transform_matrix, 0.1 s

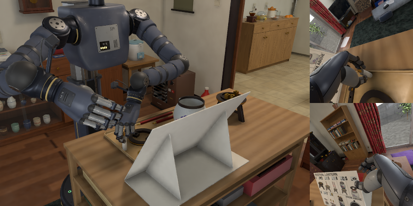R 655 -380 326, 18 86 -48, 98 -20 1, 34, tips 15 23 125, 21 71 125, 4 71 125, -12 72 122, -28 74 109. L 439 -186 60, 0 0 -100, -35 94 0, 17, tips 15 -30 124, 24 -62 125, 7 -62 125, -10 -40 66, -21 -39 60. Base. Camera 1157 -755 618, -64 65 -41, 71 70 1
right matrix: 0.089 0.980 0.180 0.655 0.475 -0.201 0.857 -0.380 0.875 0.010 -0.483 0.326; gripper: 0.034; thumb: 0.015 0.023 0.125; index: 0.021 0.071 0.125; middle: 0.004 0.071 0.125; ring: -0.012 0.072 0.122; little: -0.028 0.074 0.109
left matrix: -0.936 -0.352 -0.001 0.439 -0.352 0.936 0.001 -0.186 0.001 0.001 -1.000 0.060; gripper: 0.017; thumb: 0.015 -0.030 0.124; index: 0.024 -0.062 0.125; middle: 0.007 -0.062 0.125; ring: -0.010 -0.040 0.066; little: -0.021 -0.039 0.060
base: 0.000 0.000 0.000

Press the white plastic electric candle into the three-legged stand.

right matrix: 0.089 0.980 0.180 0.655 0.475 -0.201 0.857 -0.380 0.875 0.010 -0.484 0.326; thumb: 0.015 0.022 0.125; little: -0.027 0.074 0.109
left matrix: -0.936 -0.352 -0.002 0.439 -0.352 0.936 0.000 -0.186 0.002 0.001 -1.000 0.060; gripper: 0.009; thumb: 0.015 -0.034 0.124; index: 0.024 -0.057 0.125; middle: 0.007 -0.056 0.125; little: -0.022 -0.039 0.060
